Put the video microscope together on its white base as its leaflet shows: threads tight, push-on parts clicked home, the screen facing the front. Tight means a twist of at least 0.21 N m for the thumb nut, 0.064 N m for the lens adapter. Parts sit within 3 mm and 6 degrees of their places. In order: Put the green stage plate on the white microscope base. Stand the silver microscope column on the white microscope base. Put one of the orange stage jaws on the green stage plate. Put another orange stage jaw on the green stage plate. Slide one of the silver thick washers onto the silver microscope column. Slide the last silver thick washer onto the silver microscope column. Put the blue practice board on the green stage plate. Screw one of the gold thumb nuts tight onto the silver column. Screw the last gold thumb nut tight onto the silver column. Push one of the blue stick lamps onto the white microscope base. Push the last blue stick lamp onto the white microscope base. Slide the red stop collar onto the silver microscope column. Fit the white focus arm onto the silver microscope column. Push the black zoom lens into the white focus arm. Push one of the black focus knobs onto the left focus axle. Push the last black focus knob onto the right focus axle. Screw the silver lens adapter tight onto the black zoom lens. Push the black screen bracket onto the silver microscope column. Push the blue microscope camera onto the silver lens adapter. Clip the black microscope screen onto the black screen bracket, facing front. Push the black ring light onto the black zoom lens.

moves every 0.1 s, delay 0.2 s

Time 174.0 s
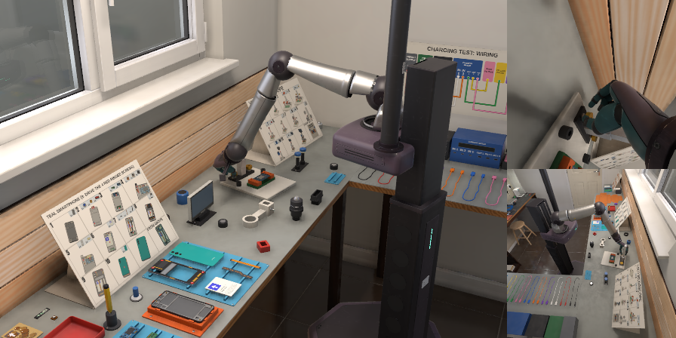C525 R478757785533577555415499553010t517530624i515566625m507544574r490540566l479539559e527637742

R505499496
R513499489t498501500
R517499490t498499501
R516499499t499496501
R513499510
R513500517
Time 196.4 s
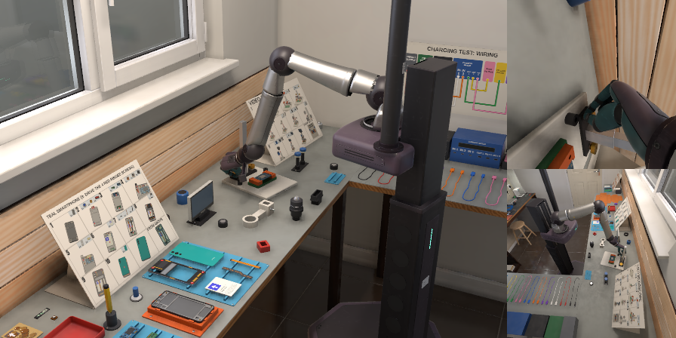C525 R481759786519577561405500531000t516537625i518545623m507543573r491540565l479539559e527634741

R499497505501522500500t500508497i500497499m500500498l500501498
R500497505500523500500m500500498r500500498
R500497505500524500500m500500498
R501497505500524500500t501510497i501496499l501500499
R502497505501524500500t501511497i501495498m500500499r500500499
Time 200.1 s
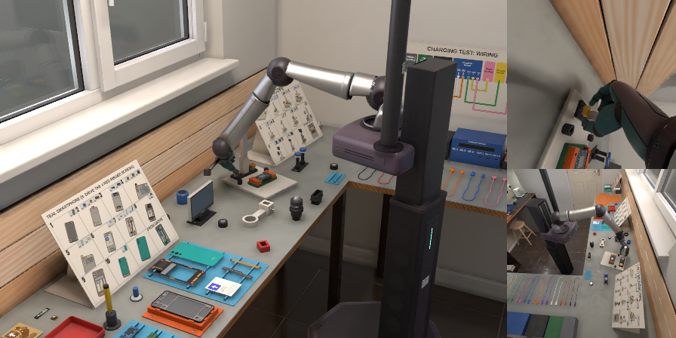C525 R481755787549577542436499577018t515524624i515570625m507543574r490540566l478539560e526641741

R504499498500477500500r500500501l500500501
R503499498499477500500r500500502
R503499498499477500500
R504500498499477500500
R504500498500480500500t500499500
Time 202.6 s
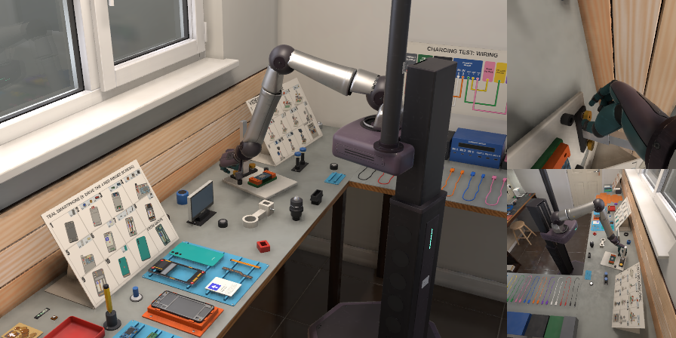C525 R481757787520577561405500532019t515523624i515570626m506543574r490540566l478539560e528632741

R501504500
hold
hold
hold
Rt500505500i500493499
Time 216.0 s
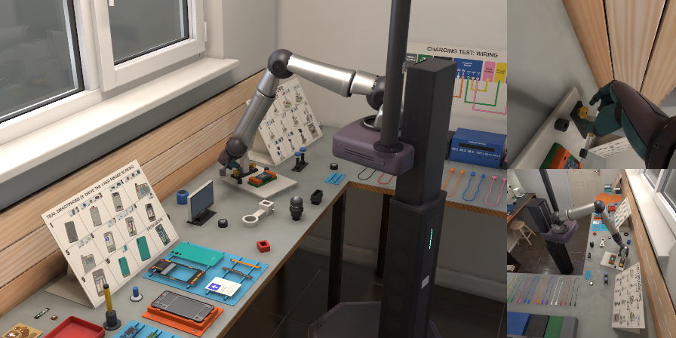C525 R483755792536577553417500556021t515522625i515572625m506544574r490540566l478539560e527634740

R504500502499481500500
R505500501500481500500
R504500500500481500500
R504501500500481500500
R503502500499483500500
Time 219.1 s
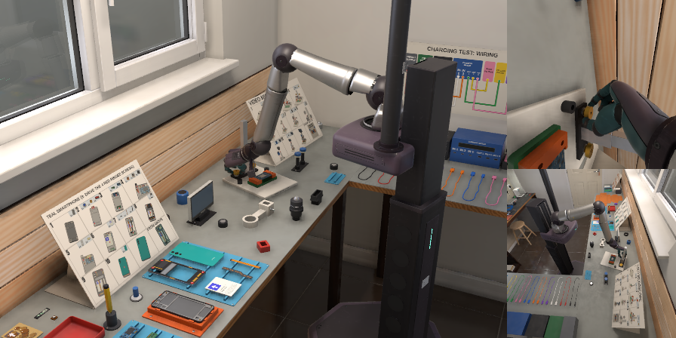C525 R484759793509577563401500515012t515527624i515563625m507544570r491540562l479539556e531632747

R499499500500516501500
R499499501500517500500t503526491i504477491m500500497r500501497l500501498
R499498501500518500500t503523492i504479492m500500497l500501498
R499498501500518500500t504524492m500500497r500501498
R499498501500519500500t505527491i504478491m500501498l500501499
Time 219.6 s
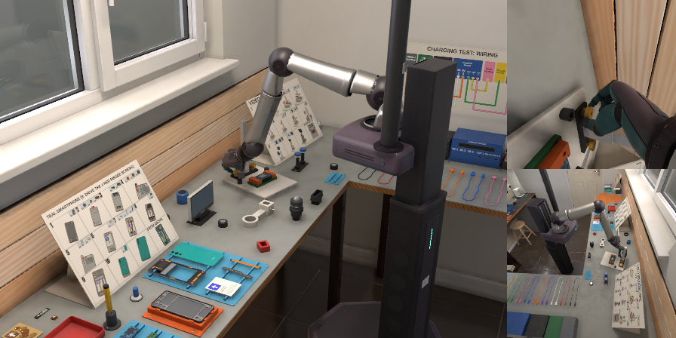C525 R483759793523577559407500537011t514527624i515562625m507544565r490541558l479540553e527634740

R499499501500520500500t505529490i503476490m500501498r499501499l500501499
R499499501500522500500t506532488i503474489
R500498501500523500500t507534487i504473488r500501499l500501499
R500498501500524500500t509534486i504474488r500501499
R500499501500524499500r500502499
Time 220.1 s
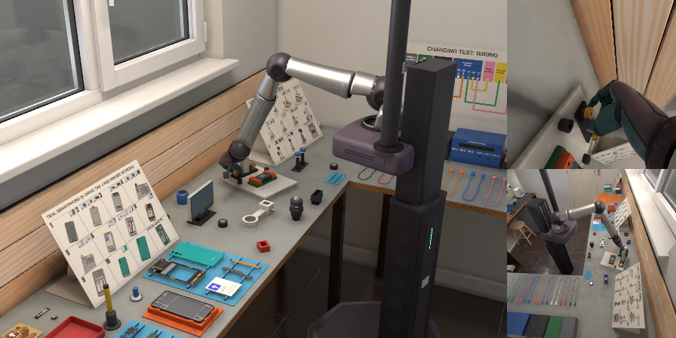C525 R483758793539577550422499562011t512527624i518561624m507545562r490542557l478542551e526639739

R501499501500520499500
R502499500500515499500
R502499500500511500500
R502498500500509500500
R502498500500509500500
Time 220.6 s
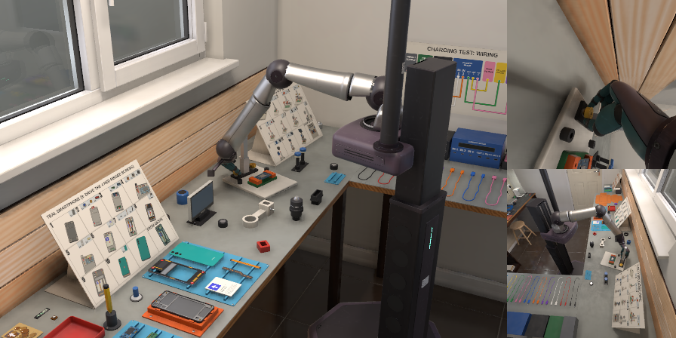C525 R483759793551577538441500581011t512527624i516561624m507545562r490543556l478542551e526645741

R502499500500509500500t511533487i505474489
R502499500500508500500
R502499500500507500500
R502499500500506500500
R501499500500500500500
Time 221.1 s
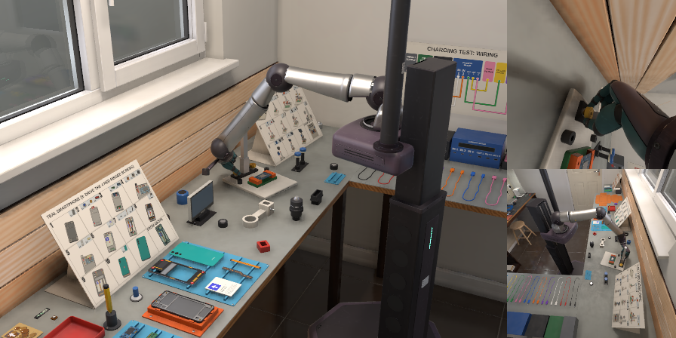C525 R483759793555577532450500587011t512528624i515562625m507545562r490543556l478542551e526648742

hold
hold
Rt512533486
hold
hold
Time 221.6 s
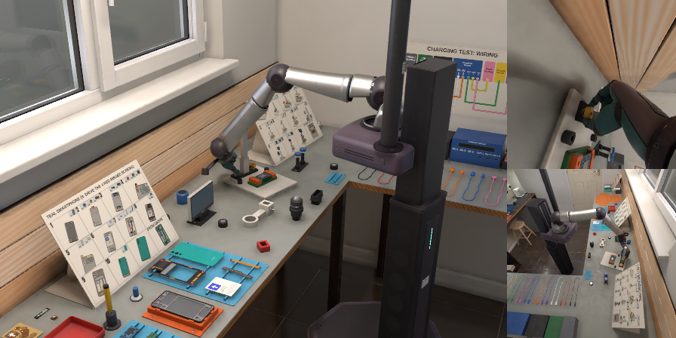C525 R483759793555577533449500586011t513527624i515562625m507545562r490543556l478542551e526648742

R501499500500503500500
R501499500500506500500
R501499501500511500500
R501499501500515500500
R501499502500518501500
R501499502500519500500
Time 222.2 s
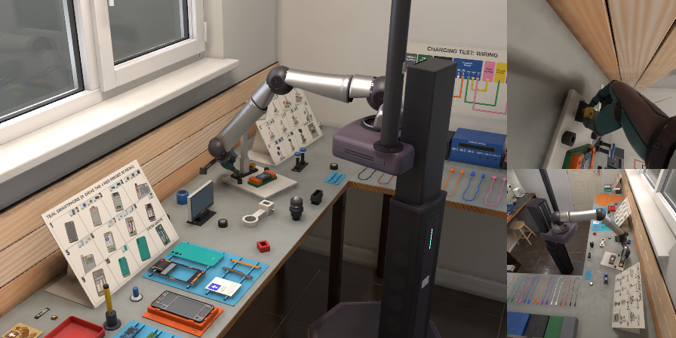C525 R483759793558577527458500591011t513527624i515561625m507545562r490543556l478542551e526652743

R501499501500516500500
R502499501500512500500
Rt513534486i505475489
R502499500500505500500
R502499500500505500500
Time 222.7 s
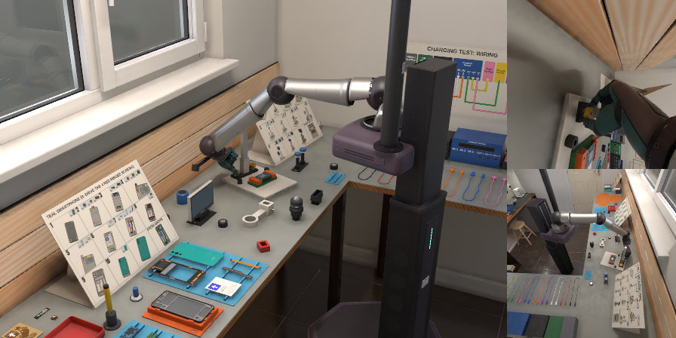C525 R483759794562577516476500597011t513527624i515561624m507545562r490543556l478542551e527660743

R502499500500505500500
hold
R502499499500503500500
Rt514534486i504476490
hold
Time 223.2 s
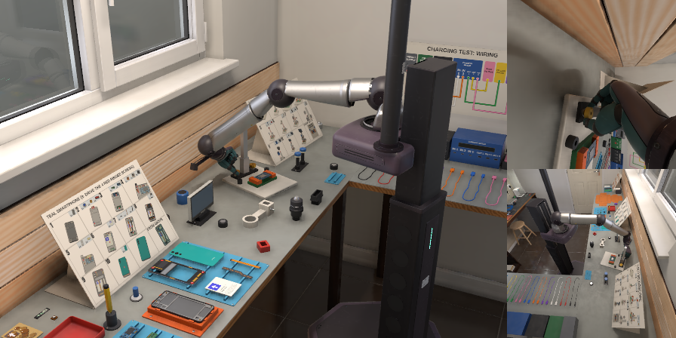C525 R483759794563577513480500598011t513527624i515561624m507545562r490543556l478542551e527662743

Rt514534485i502474488
Ri495471485
R501499501500500500500
Rt515534485i503474489
hold
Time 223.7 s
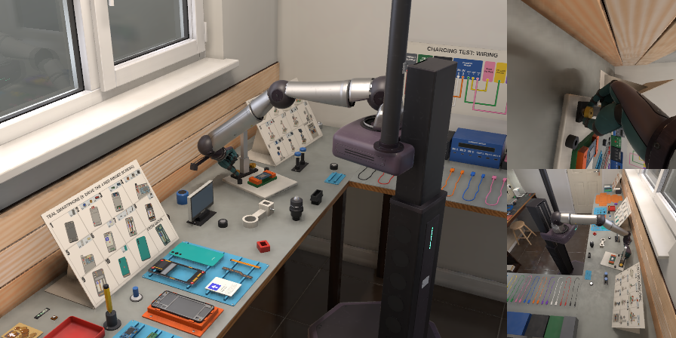C525 R483759794563577513481500598011t514527624i517561625m507545562r490543556l478542551e527662743

hold
Ri504475490
R502499500500500500500
Ri503474488
R500501500i500472486
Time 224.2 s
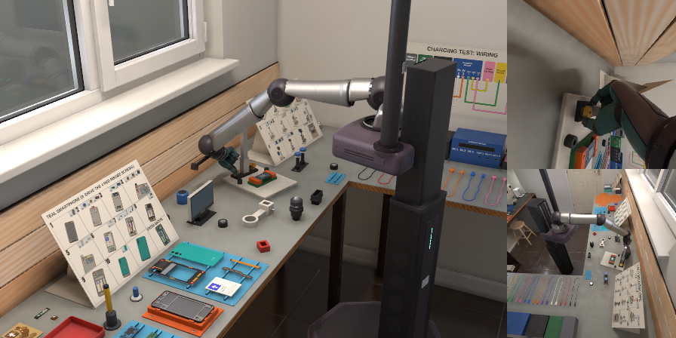C525 R484758794563577513480500598011t517527624i521562625m507545562r490543556l478542551e527661744

hold
Rt512534485i503474489
Ri504475490
hold
hold
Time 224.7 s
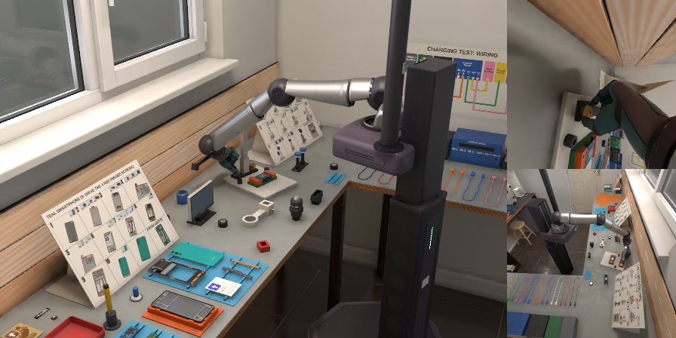C525 R485758794563576513480500598010t518528624i515562625m507545562r490543556l478542551e527661744

Rt508525491i503481493
Rt503509498i501493498
Rt500499500i500501500
Rt501497500i500503500
Rt502496500i500505500
Rt501495500i500507500m500499505r500498504l500498503
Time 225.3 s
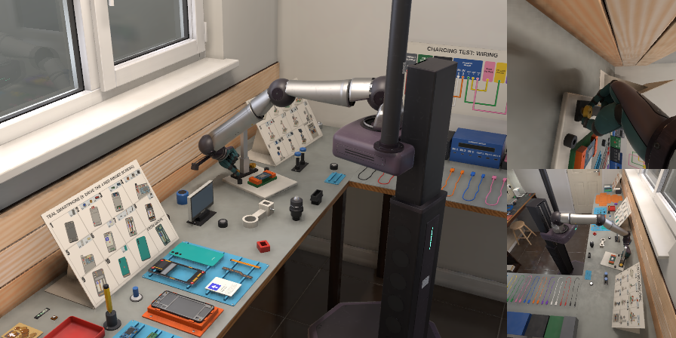C525 R484758794563577513480500598015t517525624i515564625m507545562r490543556l478542551e527662744

Rt499497500m500499506r500499503l500499503
Rt498499500m500500506r500498506l501498506
Rt498501500m499500506r500499504l501499504
Rm499500505r500500504l500500503
Rt499501500m500500502r500500502l500500502
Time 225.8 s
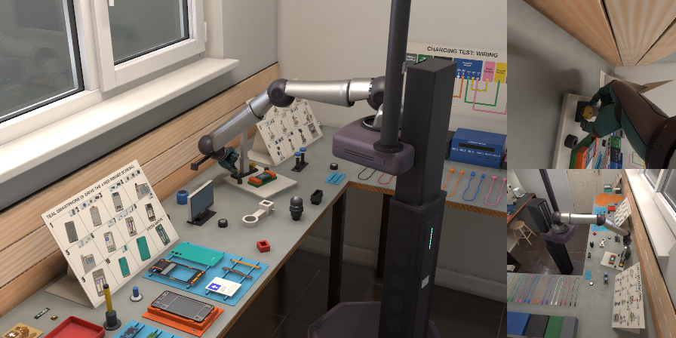C525 R484758794563577513480500598021t516521624i515571625m506544570r490541562l479540556e527662744

Rm500500502r500500502
Rr500500502
Rr500500502l501500501
Rm500500501r500499501
Rr500499501
Rl500499501
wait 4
R501499499500501500500
hold
hold
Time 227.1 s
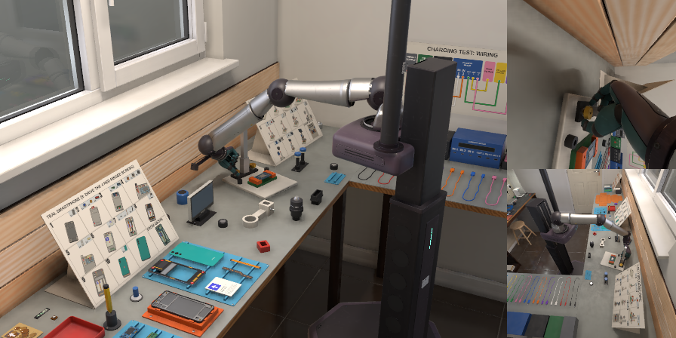C525 R484758794563577513480500598020t515522624i515572625m506543574r490540566l479539560e527662744

R502499499500501501500
hold
hold
R501499500500500500500
R500499499500498500500
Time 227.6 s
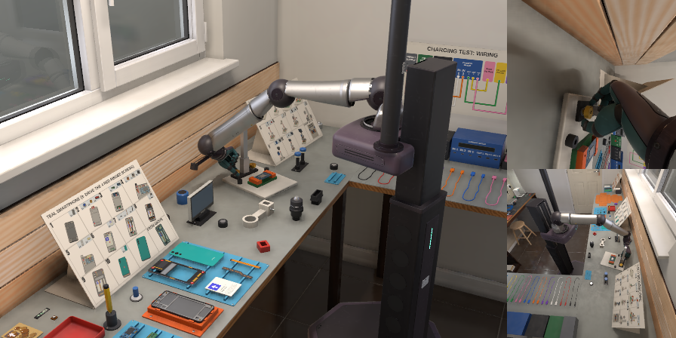C525 R484758794563577512482499598020t515522624i515572625m506543574r490540566l479539560e527662744

R498500497500494500500
R497500497500489500500
R498499497500483500500
R500499497500480500500
R502499497500478500500
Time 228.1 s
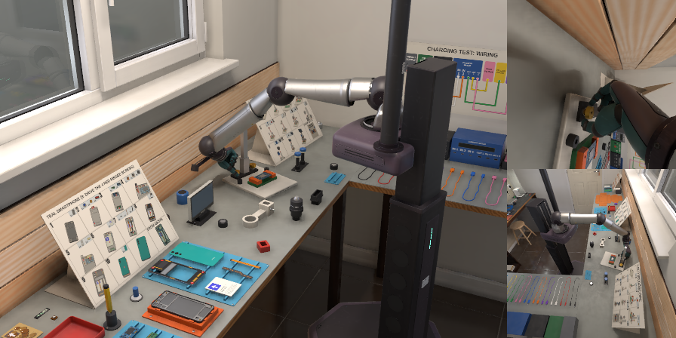C525 R482759793561577519471499596020t515522624i515572625m506543574r490540566l479539560e526658743

R503499497500478500500
R503499497500478500500
R503499497500478501500
R503499498500478501500
R503499498499478500500e499480491
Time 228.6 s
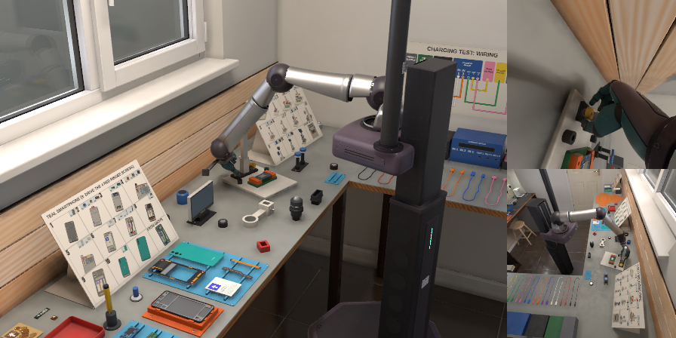C525 R482759793552577538442499581020t515522624i515572625m506543574r490540566l479539560e526646742

R503499498499478500500
R503500498500478500500
R504499498500478500500
R504500498500480500500
R504499498500483500500
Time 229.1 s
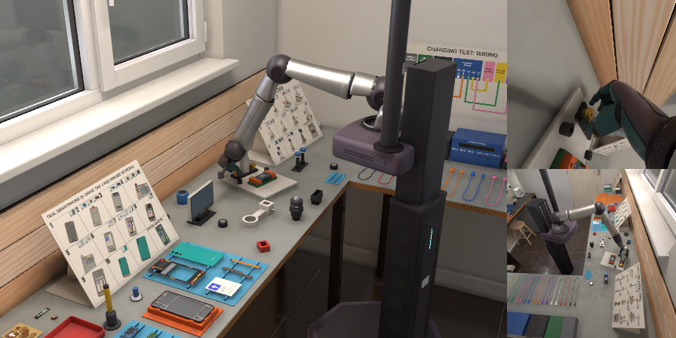C525 R482759793537577552419499558020t515522624i515572625m506543574r490540566l479539560e526638738

R503500499499488500500
hold
hold
hold
hold
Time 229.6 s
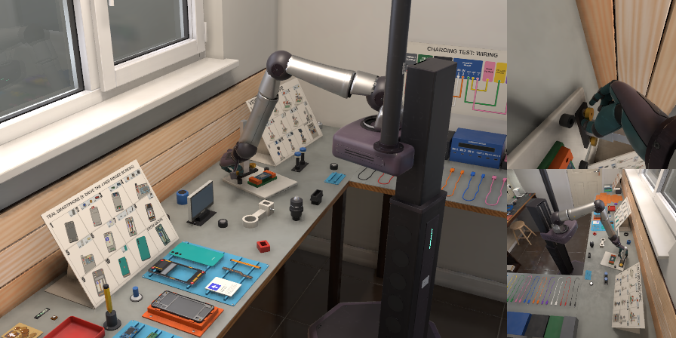C525 R483759792528577557410500544020t515522624i515572625m506543574r490540566l479539560e526636737

hold
R502498500
R503498500
R503498501
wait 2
R502499500
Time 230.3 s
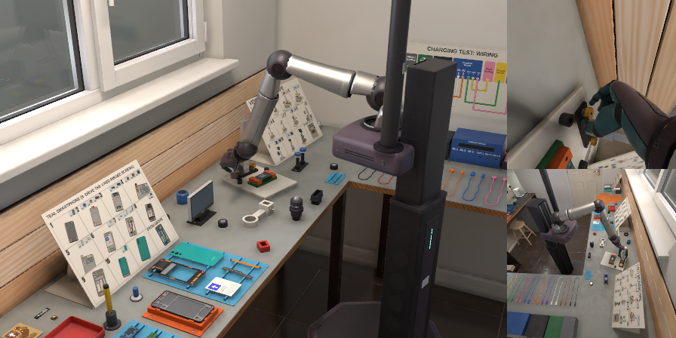C525 R483758792528577557410500544020t515522624i515572625m506543574r490540566l479539560e526635737

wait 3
Rt500505500i500496500
hold
Rt500505500i500496500
Rt500501500i500496500
Rt500499500i500496500
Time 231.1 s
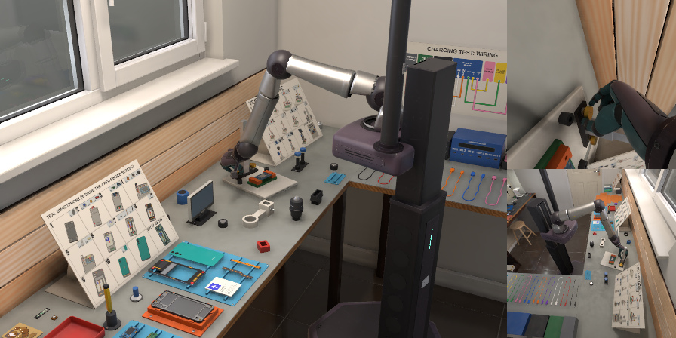C525 R483758793528577557410500544015t515526624i515568625m506543574r490540566l479539560e526635737

Ri500496500
Ri500498500
Rt500513497i501489497m500500499r500500499l500501499
Rt502525493i503478492m500500497r500500497l501500497
Rt503533487i505470486l501500497
R501499500501502500500t504531488m500500497r500500497l501500497
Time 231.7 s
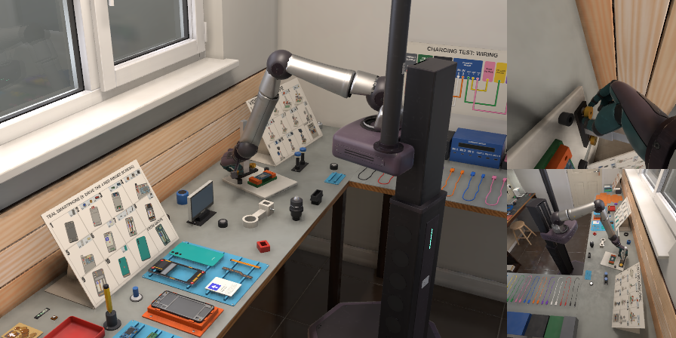C525 R483758793528577557410500544011t515528624i515564625m506544573r490540565l479539559e526635737

R500499500501505500500t504532487i506470486m500500497r500500497l501500497
R500499500500510500500i504470486m500500497r500500497
R499499501500515501500m500500497r500500497l500500498
R499498502500519501500
R499498502500521500500i505471487m500500497r500501497l500501498
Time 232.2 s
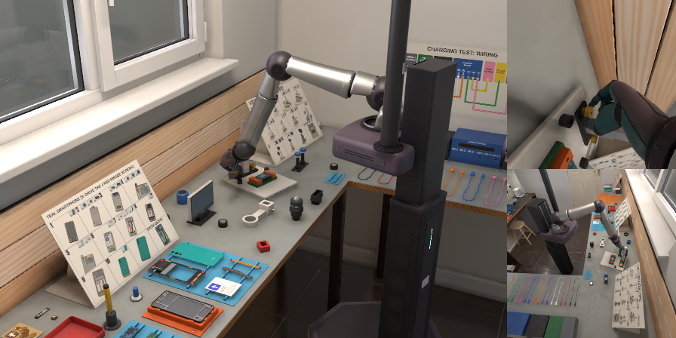C525 R483758793533577555415499553010t513528624i516563625m506544568r490540560l479539554e526637737

R500498502500523500500
R500498502500524499500t508534486m500500497
R501498501500522499500t510534486i505473488m500501498r499501499l500501499
R503499499500493500500
hold
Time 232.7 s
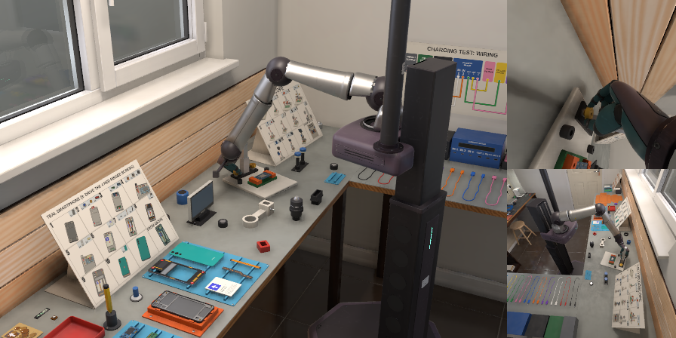C525 R482759792548577542435499576010t512527624i516561624m506544564r490541557l479540552e525643740

Rm500501499r500501499l500501499
R503500502
hold
R501499500500500500500
hold
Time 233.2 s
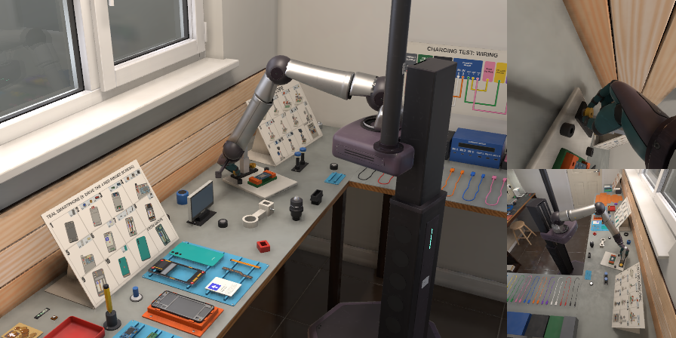C525 R482758792543577547426499568010t516529624i515562625m507546563r490542556l478542551e525640738

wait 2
R501499500
hold
Rt504531487i506472487r500501499
hold
Rt503523492i504480492r500501500
Rt501507498i501494498r500500501
Rt500499500i500501500r500499500
Rt500497500i499503500r500499500
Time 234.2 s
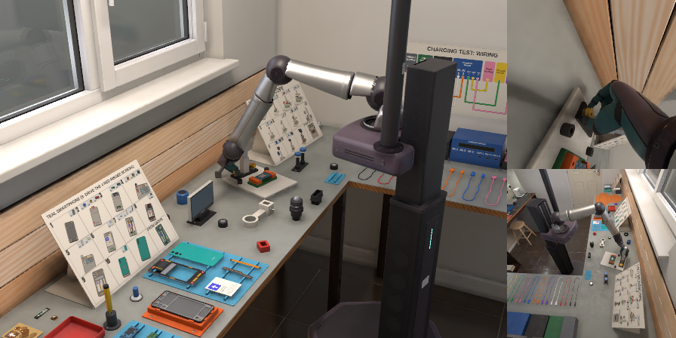C525 R482758792543577547427499568010t516529624i516563625m507546562r490543556l478542551e525640738

Rt500495500i499505500m500500501r500499500l500500501
Rt500495500i499507500m500501503r500498503l500499501
Ri500504500m500499506r500499506l501498505
Rt499499500m500500506r500499505l500499503
Rm500498507l501499505
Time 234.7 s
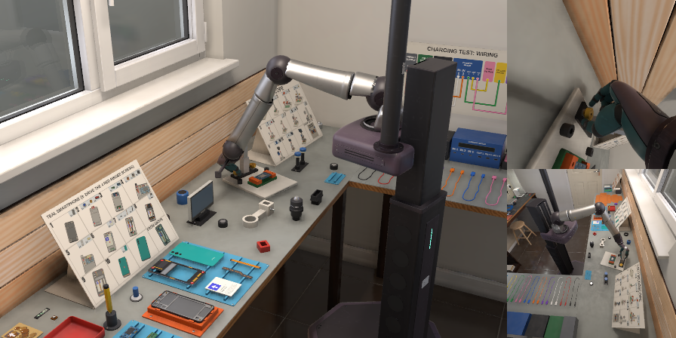C525 R482758792543577547427499568021t515522624i515570625m507546566r490540559l478540553e525640738

Rr500500502l500499504
Rm500499504r500500502l501499504
Rr500500502l500500502
Rr500500502
Rr500500502
hold
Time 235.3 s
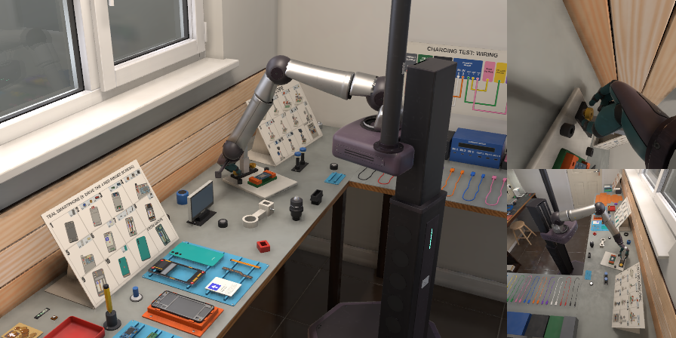C525 R482758792543577547426499568020t515522624i515570625m507544574r490540565l479539559e525640738

hold
R505499503
R507500506
R507500506
hold
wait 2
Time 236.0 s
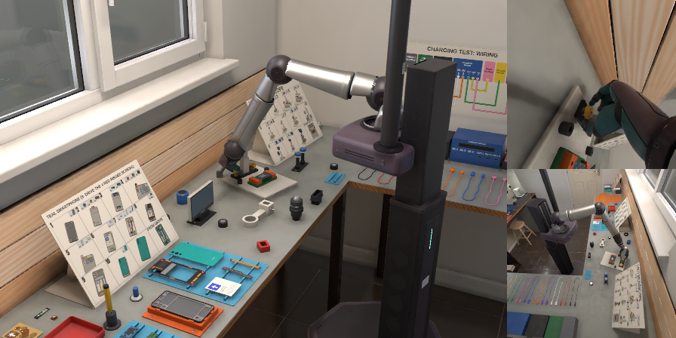C525 R484759794543577547426499568020t515522624i515570625m507544574r490540566l479539559e526640739

Rt500504500i500497500
hold
Rt500504500i500497500
Rt500503500i500497500
Rt500499500i500497500
Ri500497500
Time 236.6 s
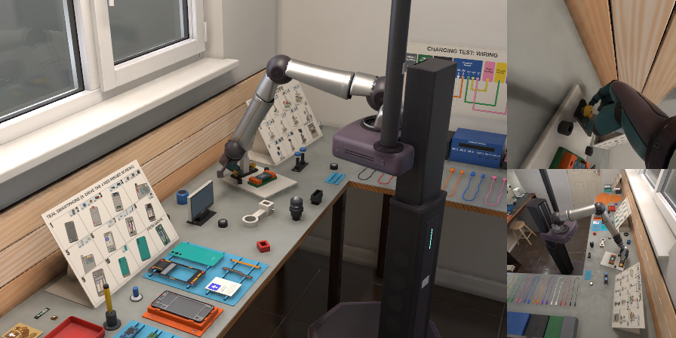C525 R484759794543577547427499568015t515526624i515567625m507544574r490540566l479539559e526640739

Ri500497500
Ri500496500
Rt501505499i501496499
Rt502515497i502487496m500500497r500501498l500500498
Rr500500497l501500497
R501499500500502500500t501513497m500500497
R500499500500505500500t501514496i502486495m500500497r500500497l501501498
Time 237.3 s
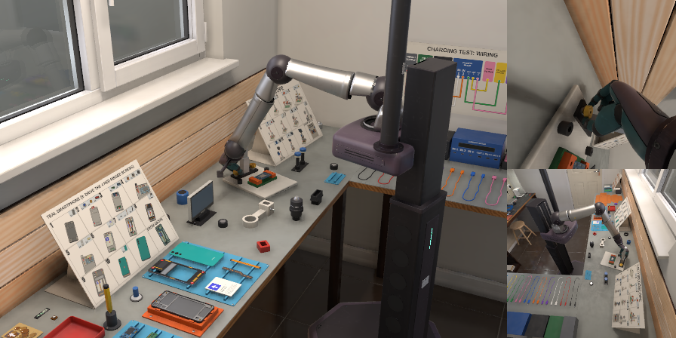C525 R484759794543577547427499568011t515528624i516563625m507544572r490541565l478539558e526640739

R500499500500509500500t501515496i502485495m500500497r500500497l500500498
R500499500500512500500t502517495i502483494m500500497l500500498
R500498501500513500500t503520494i503481493m500500497r500500497l500500498
R500498501500513500500t504524492i504478491m500500497l500501498
R500498501500514500500t505527491i504476490m500500497r500501497l500501498
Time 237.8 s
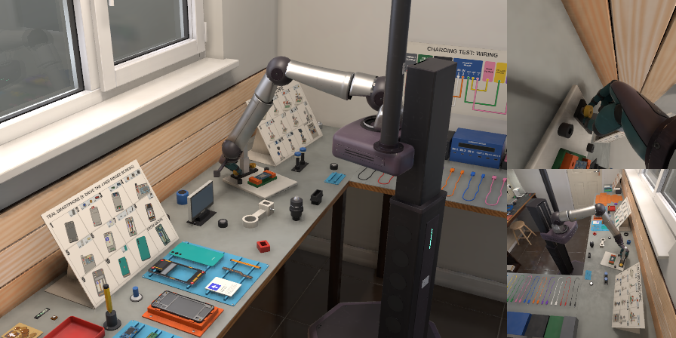C525 R484759794547577543434499575010t513528624i515562625m507544568r491540560l479540555e526643741

R500498500500514500500t506530489i505474489m500500497l500501498
R500498500500513500500t507532488i504473488m500501498r499501498
R500498500500513500500t508532487r499501499l500501499
R500498500500511500500i504473488
R500499500500509500500
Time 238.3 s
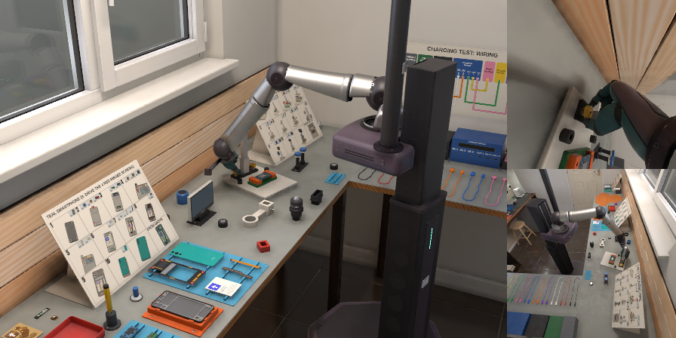C525 R484759794555577533449499586010t511528624i517561624m507545563r490541557l478541552e526648742

R500499499t510532487r500502499
hold
hold
R500498499499501500500
Rt512532487i503474488
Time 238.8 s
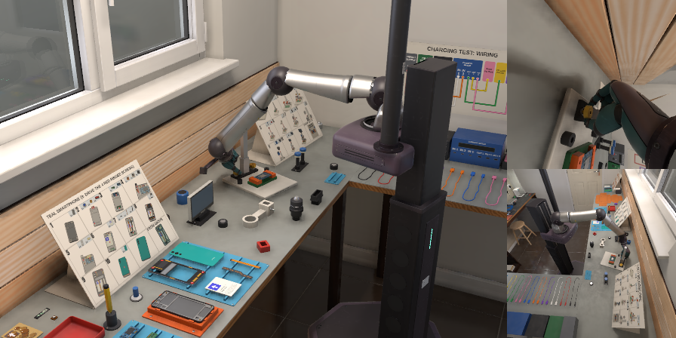C525 R484759794557577528458498591010t511528624i518561624m507545563r490543556l478542551e526651743

hold
R501499500500500500500
hold
hold
Rt512533486i504475489
R501499500500500500500
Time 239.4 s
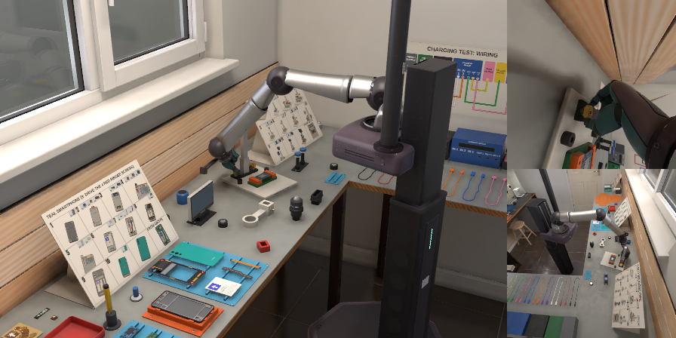C525 R484759794557577529457498590010t512528624i516561624m507545563r490543556l478542551e526650743

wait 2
Rt512532486i502474488
Rt509523492i501480492
Rt503507498i500494498
Rt500499500i501501500
Rt501498500i501504500
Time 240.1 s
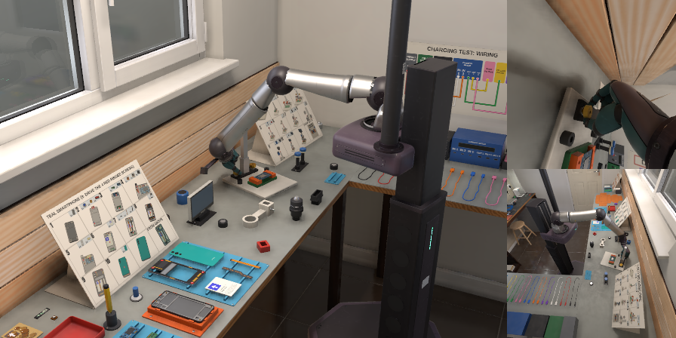C525 R484759794557577529457498590011t512527624i517561624m507545563r490543556l478542551e526650743

Rt501495500i500506501m500500501
Rt503495500i499509501m500499505r500499502l500500503
Ri498506501m500500506r500498506l501498505
Rt502500500i498503500m499500506r500499504l500499503
Rm499500505r500498506l500498504
